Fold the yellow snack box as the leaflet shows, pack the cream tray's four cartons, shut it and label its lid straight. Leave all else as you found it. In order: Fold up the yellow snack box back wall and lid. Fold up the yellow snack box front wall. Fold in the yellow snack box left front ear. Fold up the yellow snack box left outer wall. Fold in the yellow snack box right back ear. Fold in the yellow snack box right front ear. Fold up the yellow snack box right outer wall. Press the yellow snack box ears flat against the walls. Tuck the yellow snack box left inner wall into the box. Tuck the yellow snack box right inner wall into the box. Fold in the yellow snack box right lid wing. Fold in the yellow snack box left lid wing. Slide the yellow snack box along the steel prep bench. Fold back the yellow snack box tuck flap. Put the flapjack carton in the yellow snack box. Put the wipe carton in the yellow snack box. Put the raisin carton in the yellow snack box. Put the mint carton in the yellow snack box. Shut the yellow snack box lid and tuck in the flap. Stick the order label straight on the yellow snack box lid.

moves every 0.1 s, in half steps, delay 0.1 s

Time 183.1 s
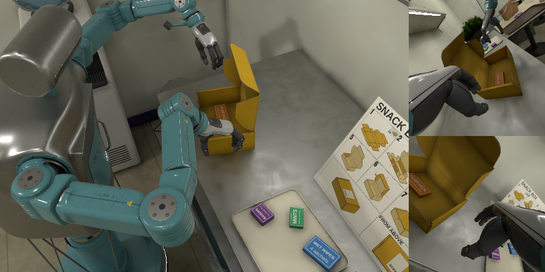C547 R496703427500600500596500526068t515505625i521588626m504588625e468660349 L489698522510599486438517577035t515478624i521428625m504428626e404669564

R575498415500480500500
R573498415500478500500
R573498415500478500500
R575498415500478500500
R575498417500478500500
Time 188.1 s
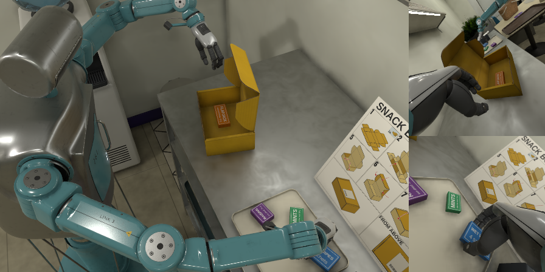C547 R550727364500600500575500566047t515513624i522575626m504575625e464676339 L490698522510599486438517577035t515478624i521428625m504428626e404669564

R469412537500502500500
R457416551500504500500
R450428560500506500500
R441452569500512502500
R432474578500516502500
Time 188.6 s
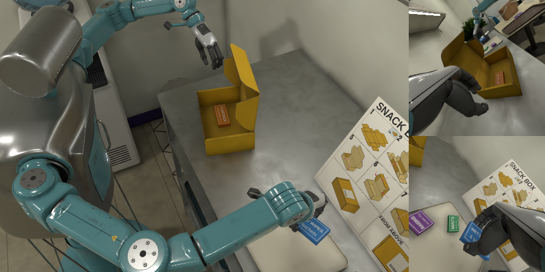C547 R542706374501600500577500564047t515513624i522575626m504575625e459666330 L489698522510599486438517577035t515478624i521428625m504428626e404669564

R429490583502518502500
R427498585502520500500
R427502585500520500500
R427502585500520502500e513486518
R429502585502520502500e518486526
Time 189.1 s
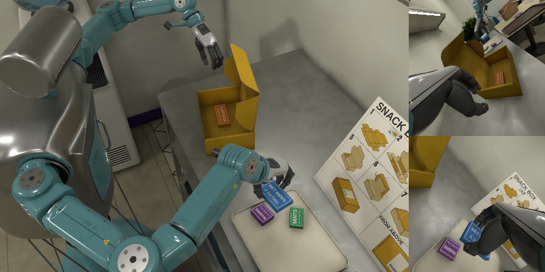C547 R523703395501600499586499550047t515513624i522575626m504575625e457664326 L489698522510599486438517577035t515478624i521428625m504428626e404669564

R429500585502520502500e523486535
R427502585500520502500
R427502585500520502500
R427502585500520500500
R429500585500520500500
